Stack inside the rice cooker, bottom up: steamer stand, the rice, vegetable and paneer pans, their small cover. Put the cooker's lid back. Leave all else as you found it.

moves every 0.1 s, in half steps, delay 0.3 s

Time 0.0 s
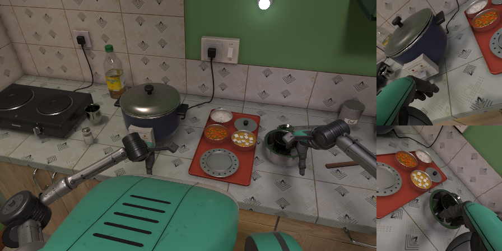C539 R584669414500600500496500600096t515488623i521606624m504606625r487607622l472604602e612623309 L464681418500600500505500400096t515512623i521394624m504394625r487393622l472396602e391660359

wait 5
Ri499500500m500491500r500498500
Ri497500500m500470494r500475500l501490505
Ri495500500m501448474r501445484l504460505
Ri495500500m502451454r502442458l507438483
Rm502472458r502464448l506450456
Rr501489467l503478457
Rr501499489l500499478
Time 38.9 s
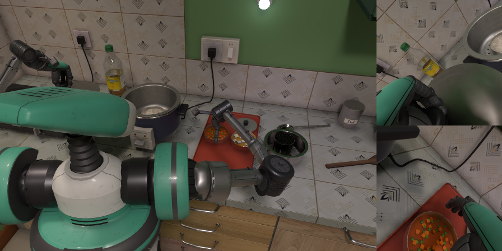C539 R528710494500600500507500600096t515468610i521625611m504626612r488627608l470622587e559665391 L378644491497600502460501408015t515472624i521442624m504441625r488444621l473443610e326648417

hold
Rt500502502i500498502m500498502r500497502l501497503
Rt500508506i500492506m500492507r500491507l502492508
Rt500512508i500489509m500488509r500488509l501490510
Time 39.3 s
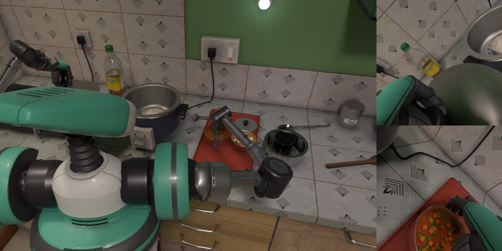C539 R528714494500600500508500600096t515468610i521625611m504626612r488627608l470622587e559666391 L378644491497600503460501408015t515472624i521442624m504441625r488444621l473443610e326648417

Ri500488508m500488508r500488508l501490509
Ri500501499m500498501r500487507l500489508
Rt500503501m500502497r500488504l500491506
Rt500503502r500501500l500490506
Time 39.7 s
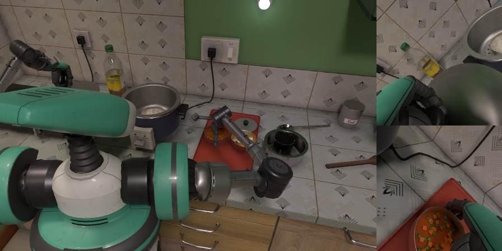C539 R528714494500600501507499600096t515478618i521618618m504617620r488615617l472611597e559666391 L378644491497600502460501408015t515472624i521442624m504441625r488444621l473443610e326648417

Rt500507504r500501499l500490505
Rt500507504l500496502
Rt500511503m500501500l500496502
Rt500513502r500501500
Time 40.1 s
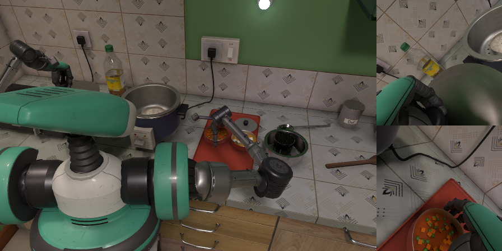C539 R528714494500600500507500600096t515483621i521621615m504619617r487612619l472598606e559666391 L378644491497600502460501408015t515472624i521442624m504441625r488444621l473443610e326648417

Rt500509501l501497501
Rt500501500
Rt500492498i500496502m500499500r500502499l500514492
Rt500503500i499492504m500496501l500516490
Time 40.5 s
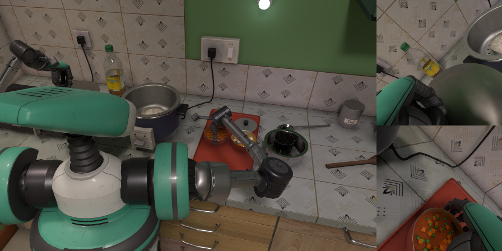C539 R528714494500600500507500600096t515497624i521621615m504619617r487612619l472596607e559666391 L378644491497600502460501408015t515472624i521442624m504441625r488444621l473443610e326648417

Rt500515502i499488505m500493502
Rt500519502i500489504r500499500
Ri500490504m500496502r500497501l499503498
hold
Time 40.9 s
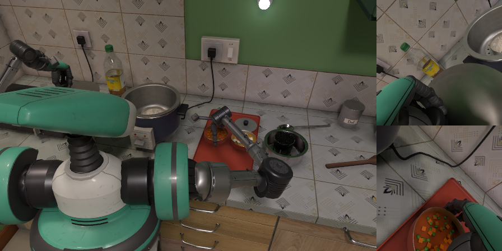C539 R528714494500600500507500600096t515497624i521616617m504616618r487614618l473608600e559666391 L378644491497600502460501408015t515472624i521442624m504441625r488444621l473443610e326648417

R500500500
Rt500509501i499494502m500498500
R500498500t500502501i500499501m500499500r500501500l500499501
Rt500500499i500501499m500501499r500502499l501499501
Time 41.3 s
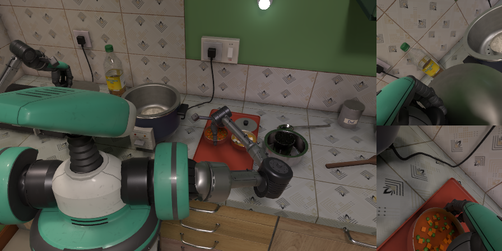C539 R528714494500600500508500600096t515497624i521616618m504615619r487612619l472611598e559666391 L378644491497600503460501408015t515472624i521442624m504441625r488444621l473443610e326648417

R502496499t500499499i500501499m500502499r500502498l501500500
Rt500498499i500502498m500503498r500503498l500502498
R499496498t500497499i500503498m500503498r500503498l500503498
R498496497t500492498i500508494m500507495r500509494l500505496
R498498497t500480492i500510492m500509493l498513487
R498502497t499479491i500507495m500506496r500509494l498511490
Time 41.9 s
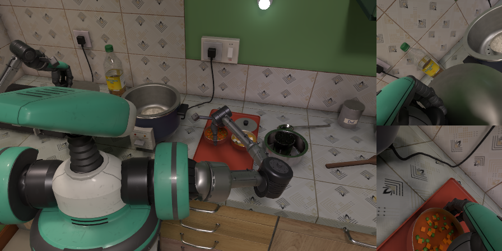C539 R528714494500600500508500600096t515494623i521618616m504618617r487615616l473610598e559666391 L378644491497600502460501408015t515472624i521442624m504441625r488444621l473443610e326648417

R499504498t499484491i500502499m500502499r500505496
R499504498t500492495i500498502l499502498
Rt501496497i500498502
Rt501498498
